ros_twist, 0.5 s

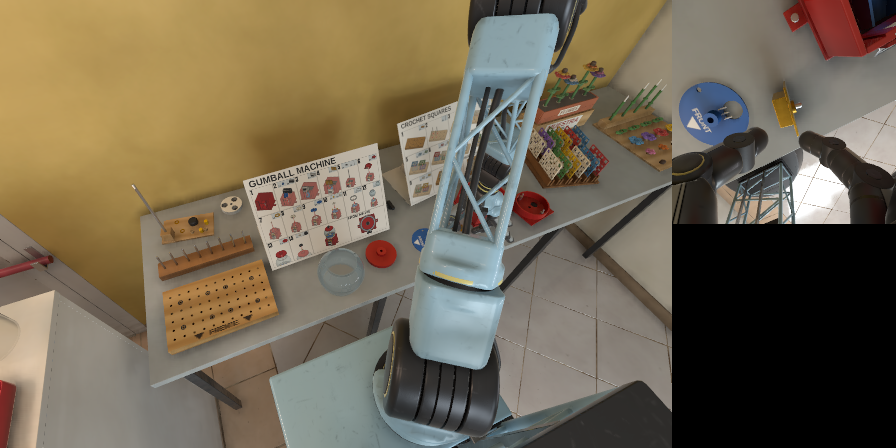R 421 -441 90, -2 0 -100, -55 -83 1, 31, tips 0 -28 175, 30 125 157, 0 26 177, -30 122 160. Base. Camera 8 175 920, 56 -23 -80, -38 -93 0

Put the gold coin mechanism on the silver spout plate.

twist: {linear: {x: -0.004, y: 0.003, z: 0.002}, angular: {x: -0.14, y: 0.04, z: 0.39}}
gripper: {position: 0.034}
thumb: {thumb_x: 0.000, thumb_y: 0.000, thumb_z: 0.000}
index: {index_x: 0.000, index_y: 0.000, index_z: 0.000}
middle: {middle_x: 0.000, middle_y: 0.000, middle_z: 0.000}
ring: {ring_x: 0.000, ring_y: 0.004, ring_z: -0.003}
cmd_vel: {linear: {x: 0.000, y: 0.000}, angular: {z: 0.000}}
